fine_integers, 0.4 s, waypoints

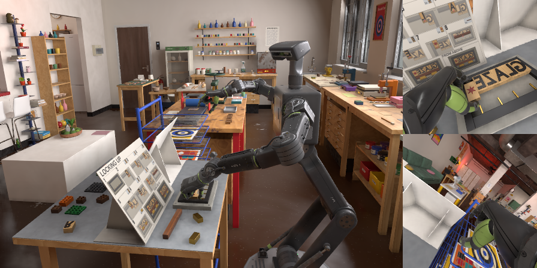R 471 -226 319, 50 7 -86, 86 5 51, 37, tips 15 11 124, 15 82 126, 6 44 74, -10 40 66, -22 40 59. L 492 310 36, 0 -39 -92, -100 8 -4, 31, tips 15 -16 124, 15 -79 125, 7 -45 63, -10 -43 56, -22 -42 51. Base. Camera 333 1561 657, 9 -96 -26, -100 -8 -2
47117,-22616,31873,18713,20111,5768,3664,1484,1139,12443,1470,8234,12555,639,4371,7390,-1006,4002,6616,-2162,3955,5922,49218,30993,3635,19153,-20983,4305,3120,1508,-1598,12419,1462,-7942,12530,663,-4495,6259,-1013,-4328,5583,-2199,-4199,5115,0,0,0

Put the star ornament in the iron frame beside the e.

47130,-22634,31865,18711,20106,5785,3684,1484,1187,12441,1505,8307,12554,641,4372,7400,-1011,4001,6624,-2095,3968,5871,49127,31004,3700,19185,-21097,4452,5635,1509,291,12301,1356,-9195,12412,661,-4498,6250,-1043,-4271,5591,-2159,-4203,5130,-1,-4,3
